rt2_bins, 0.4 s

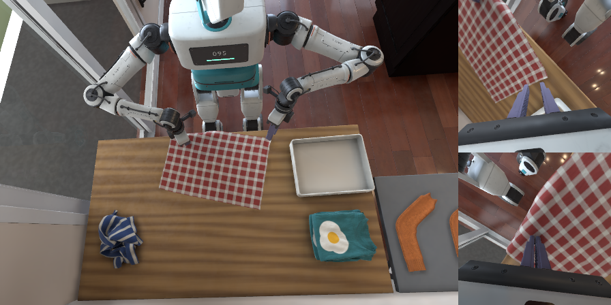R 335 -200 816, 0 0 -100, 90 43 0, 4. L 358 188 908, 25 -19 -95, -76 57 -31, 30. Base. Camera 744 64 1899, -30 -6 -95, 3 100 -7

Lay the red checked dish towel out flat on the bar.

0 128 128 145 128 128 128 241 128 128 128 128 128 128 195 128 128 128
